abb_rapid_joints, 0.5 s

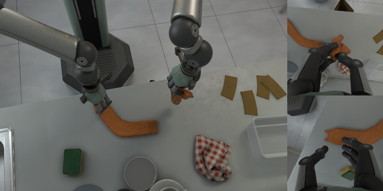R joints 109 6 -113 81 -70 16 125, 587 -8 864, 9 0 -100, 76 64 7, 36, tips 0 -28 145, 23 26 147, 0 26 147, -23 26 147. L joints 131 23 -142 71 -72 46 39, 634 301 1011, 0 -1 -100, -1 100 -1, 0, tips 0 6 143, 23 -2 144, 0 -12 147, -23 -2 144. Torso joints 625. Base. Camera 927 49 1786, -34 14 -93, 21 98 7
T_ROB_R: MoveAbsJ [108.6,6.4,-112.9,81.4,-70.4,16.2,125.1], vmax, fine, tool0;
T_ROB_R: g_MoveTo 36.5;
T_ROB_R: Set_thumb [0.0,-27.9,145.0];
T_ROB_R: Set_index [23.0,26.3,146.7];
T_ROB_R: Set_middle [0.0,26.3,147.0];
T_ROB_R: Set_ring [-23.0,26.3,147.0];
T_ROB_L: MoveAbsJ [131.4,23.0,-142.1,70.9,-72.0,46.0,38.5], vmax, fine, tool0;
T_ROB_L: g_MoveTo 0.0;
T_ROB_L: Set_thumb [0.0,5.6,142.6];
T_ROB_L: Set_index [23.0,-1.6,144.0];
T_ROB_L: Set_middle [0.0,-11.7,147.4];
T_ROB_L: Set_ring [-23.0,-2.2,144.0];
Set_torso [625.0];
Set_base [0.0,0.0,0.0];

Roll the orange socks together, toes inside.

T_ROB_R: MoveAbsJ [108.1,6.1,-112.8,78.6,-71.1,20.3,130.4], vmax, fine, tool0;
T_ROB_R: g_MoveTo 39.9;
T_ROB_R: Set_thumb [0.0,-30.2,145.0];
T_ROB_R: Set_index [23.0,27.5,146.7];
T_ROB_R: Set_middle [0.0,27.7,147.0];
T_ROB_R: Set_ring [-23.0,27.7,147.0];
T_ROB_L: MoveAbsJ [131.5,22.9,-142.2,70.8,-72.0,46.1,38.5], vmax, fine, tool0;
T_ROB_L: Set_thumb [0.0,-2.0,139.1];
T_ROB_L: Set_index [23.0,-1.2,143.9];
T_ROB_L: Set_middle [0.0,-1.4,143.6];
T_ROB_L: Set_ring [-23.0,-0.9,143.4];
Set_torso [624.0];
Set_base [0.1,0.0,0.0];
